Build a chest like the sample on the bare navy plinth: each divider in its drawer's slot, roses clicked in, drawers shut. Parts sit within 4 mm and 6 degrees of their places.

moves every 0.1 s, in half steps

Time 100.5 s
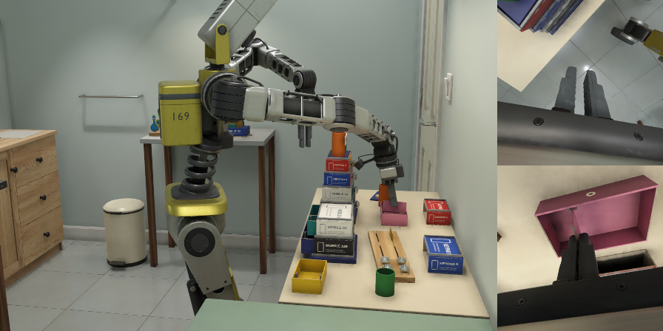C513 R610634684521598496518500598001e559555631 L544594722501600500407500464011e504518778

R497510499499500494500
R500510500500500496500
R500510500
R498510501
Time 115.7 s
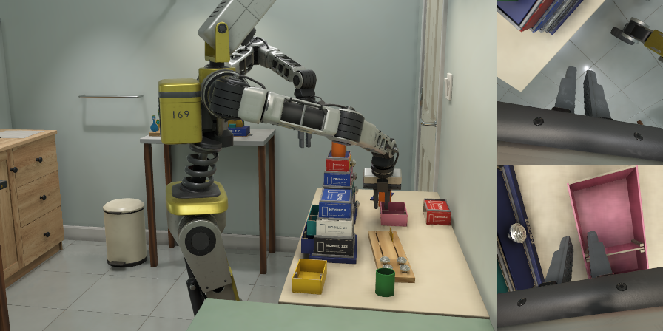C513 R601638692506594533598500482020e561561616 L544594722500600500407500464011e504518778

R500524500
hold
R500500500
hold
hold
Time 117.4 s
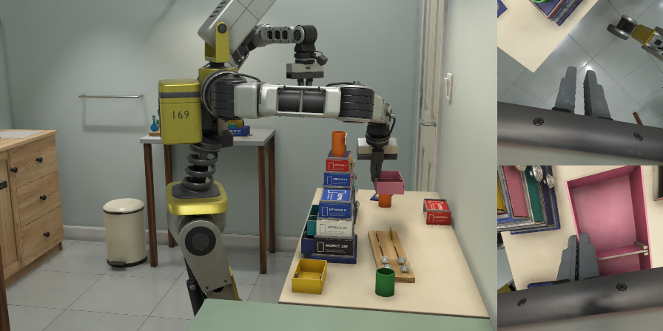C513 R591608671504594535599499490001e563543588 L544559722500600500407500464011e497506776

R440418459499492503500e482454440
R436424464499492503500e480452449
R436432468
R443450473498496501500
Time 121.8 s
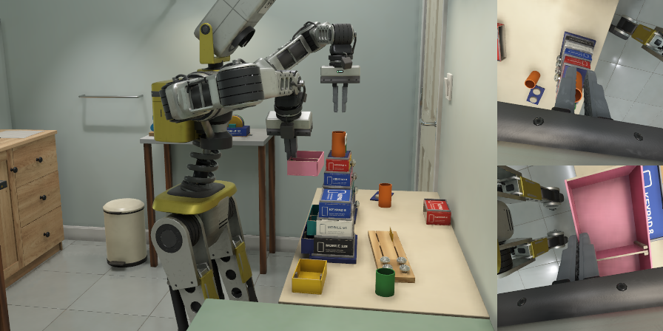C513 R528584625508594533598500478001e498528540 L566559675500600500401500516011e553506746

R486596521500490500500
R491594518
R492588515
R495570512500500500500e520538512
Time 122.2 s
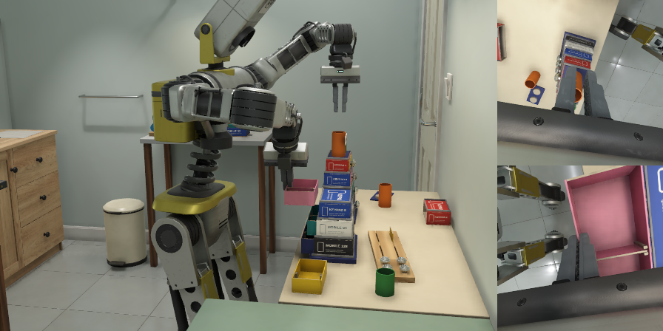C513 R526604629506594534598500483001e505539542 L566559675500600500401500516011e553506746

R497550508e512524510
R497526504
R498508501
hold
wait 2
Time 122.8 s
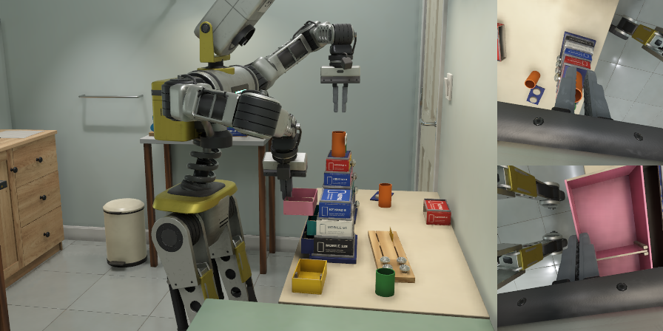C513 R525611631506594533598500483001e506543544 L566559675500600500401500516011e553506746

R506502499
R511504499
R512504498
R512504498
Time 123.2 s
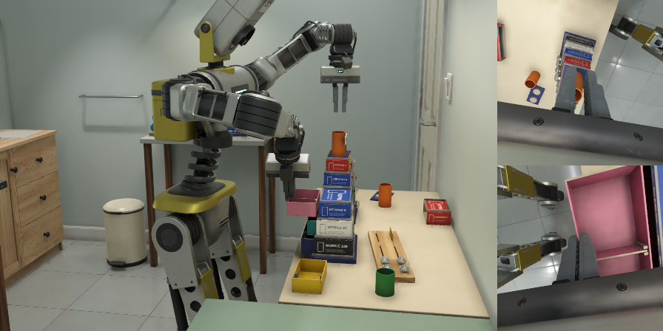C513 R527612630506594533598500483001e507543544 L566559675500600500401500516011e553506746

R512502498
R512500498
R512498498
R512498498
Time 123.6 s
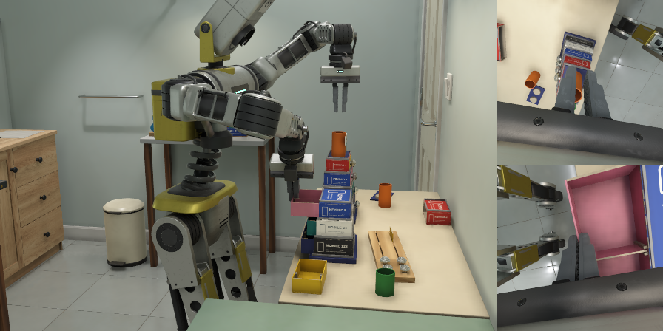C513 R530612630506594534598500483001e507543544 L566559675500600500401500516011e553506746

R509500500
hold
R500500500
hold
R502500499
R516500496
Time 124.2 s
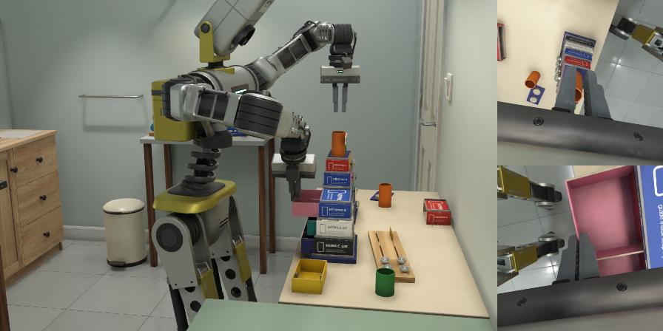C513 R531612630506594533598500483001e507543544 L566559675500600500401500516011e553506746

R531500495
R537500494
R537500494
R533500494
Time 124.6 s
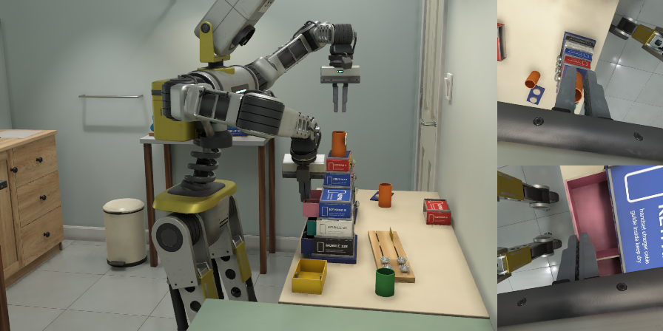C513 R537612629506594534598500483001e508543545 L566559675500600500401500516011e553506746

R525502496501502497500
R514502497
R505500497500500500500
hold
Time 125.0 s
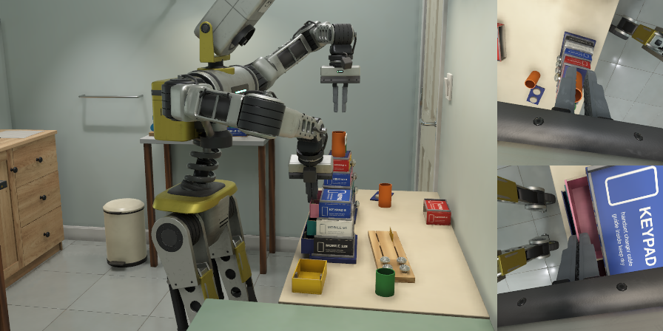C513 R542612628507594534598499482001e509543545 L566559675500600500401500516011e553506746

hold
R498500501500500500510
hold
hold
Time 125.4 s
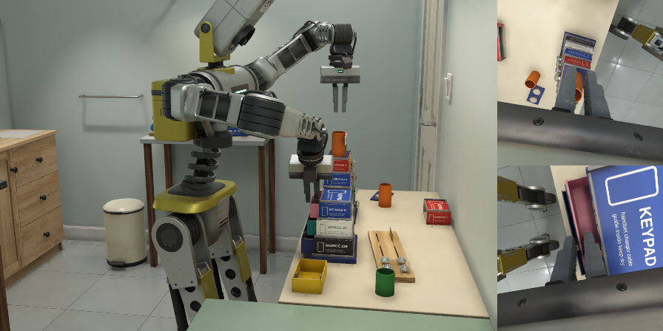C513 R542612628507594534598500482011e509543546 L566559675500600500401500516011e553506746

hold
R500496500
R500480500
R503460501
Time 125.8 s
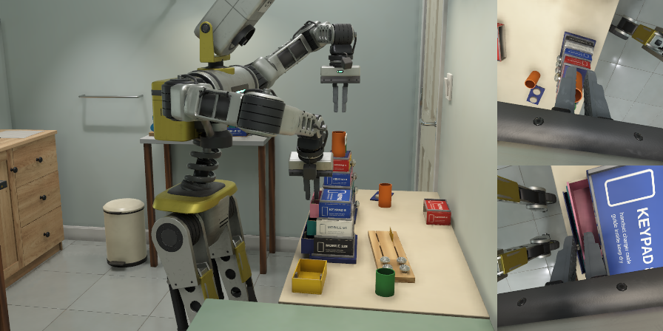C513 R542609628506594534598500482011e509543545 L566559675500600500401500516011e553506746

R507446501502500499500
R518440500502498499500e496466497
R544448502504498500500e510476511
R568462505504498500500e522492520
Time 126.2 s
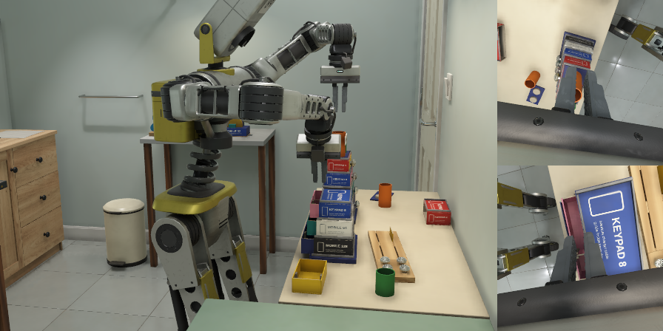C513 R547599628507593535599499483011e509537546 L566559675500600500401500516011e553506746

R587486506506496499500e531504529
R598506510506496499500e537516537
R601516512508496498500
R598526514508496498500
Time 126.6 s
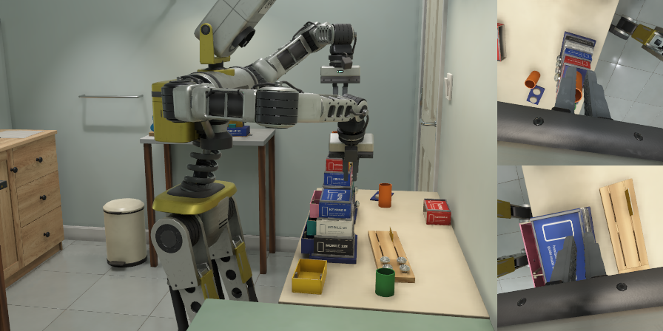C513 R570599630506591541599500486011e517540553 L566559675500600500401500516011e553506746

R595538513508498498500
R592548515508498498500
R584560517506496499500
R577568518506496499500
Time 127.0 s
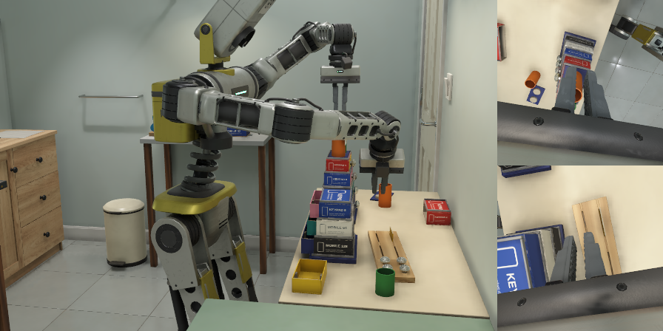C513 R589610634504588546599501489011e526550567 L566559675500600500401500516011e553506746

R563578517505498497500e527546576
R545582513505498497500
R526570507
R511556503502500499500
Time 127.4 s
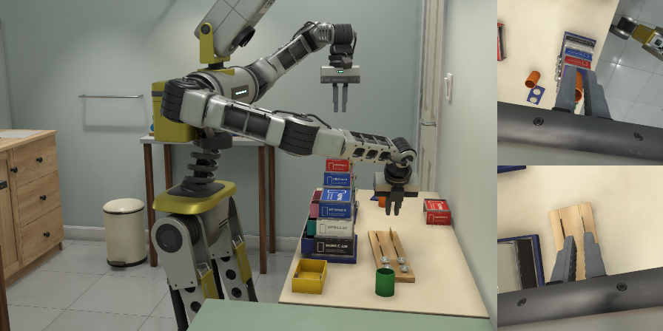C513 R597625636504587550600500491011e530560582 L566559675500600500401500516011e553506746

R504530503
R500510500
hold
hold
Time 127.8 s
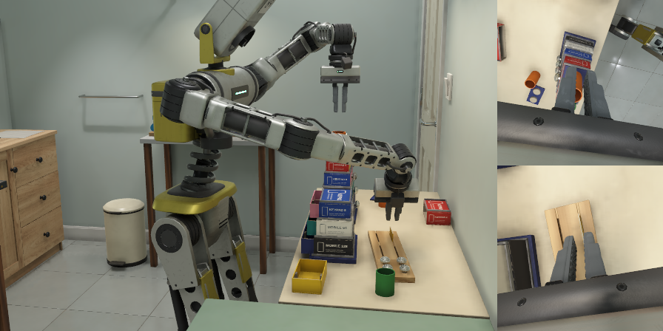C513 R597628636504587550600500491011e530563584 L566559675500600500401500516011e553506746

R503516505500500500509
R504532512
R500542513
R500544509
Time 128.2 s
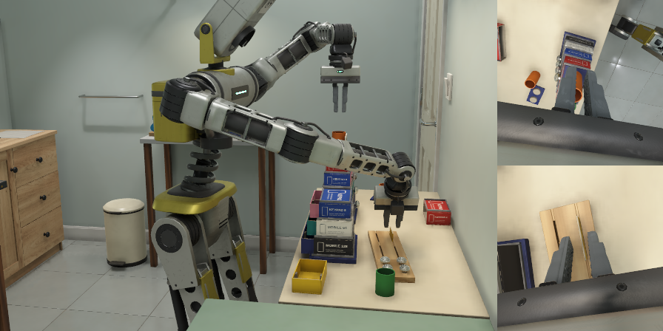C513 R598635638504586550600500491020e530566589 L566559675500600500401500516011e553506746

R502540504
R501532502
R500518500
hold
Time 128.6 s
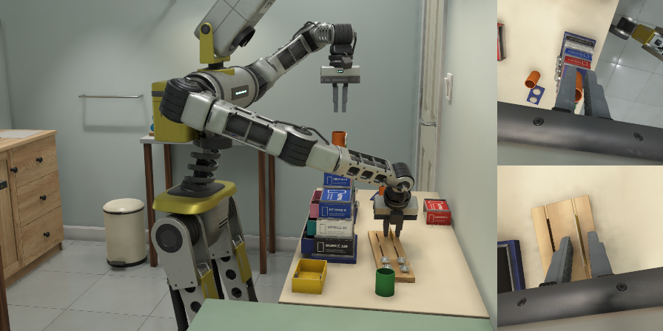C513 R598641638504586550600500491020e529569595 L566559675500600500401500516011e553506746

hold
hold
R500500500500500500480
hold
hold
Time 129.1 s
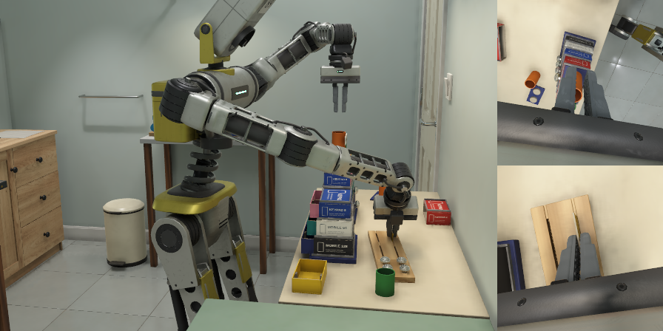C513 R598641639504586550600500491001e529569595 L566559675500600500401500516011e553506746

hold
R500490500
R500472500
R503458492500506500500
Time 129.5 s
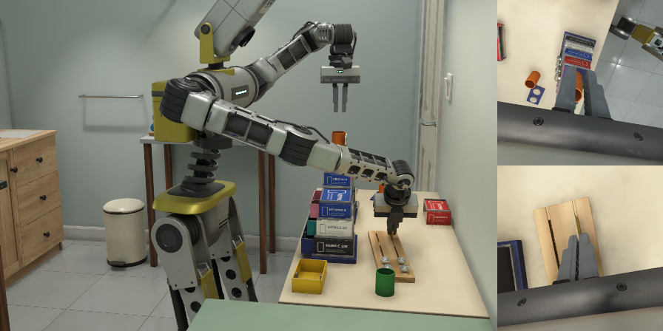C513 R598639639504586550600500491001e529568593 L566559675500600500401500516011e553506746

R506452481500514500500e499470442
R509454457498522501500
R508460433498530501500
R500470419498536501500
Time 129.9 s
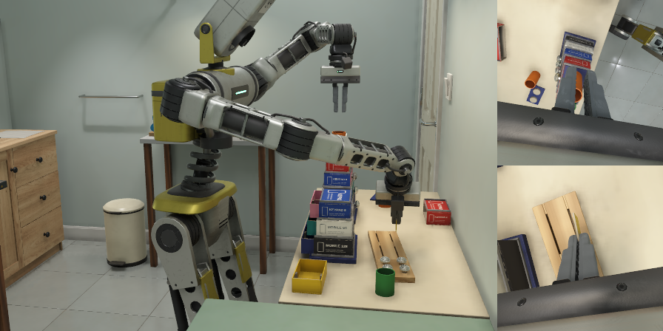C513 R599629632511587548598500478001e528562578 L566559675500600500401500516011e553506746

R491478414498538501500
R483484416498536501500e464472418
R473490424498536501500
R466494427498538501500
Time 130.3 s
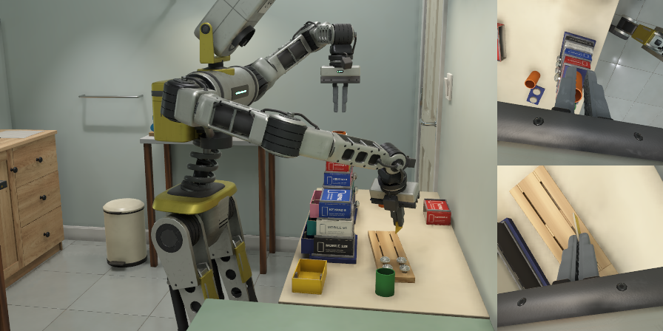C513 R596624611525588541586500449001e520556559 L566559675500600500401500516011e553506746

R462496432498538501500
R456498437499536503500
R451500442499536503500e452472448
R448502444499538503500
